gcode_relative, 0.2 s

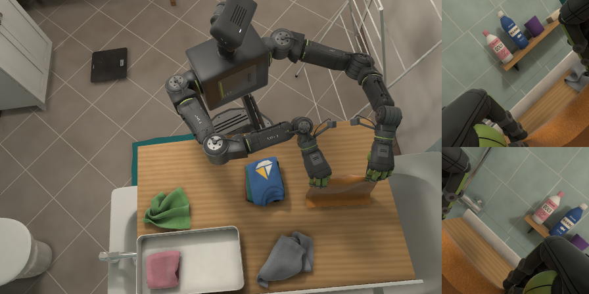R 589 99 1040, 39 -3 -92, 92 -6 39, 0, tips 13 40 125, 22 50 126, 3 52 126, -13 47 122, -28 49 109. L 643 250 1039, 31 -23 -92, -74 54 -39, 0, tips 16 -37 125, 22 -53 126, 8 -52 126, -13 -46 122, -28 -49 109. Base. Camera 805 -252 2248, -38 6 -92, 41 90 -11

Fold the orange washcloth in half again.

T2 G91 G1 X0.0 Y0.0 Z0.0 A0.0 B0.0 C0.0 S0.0
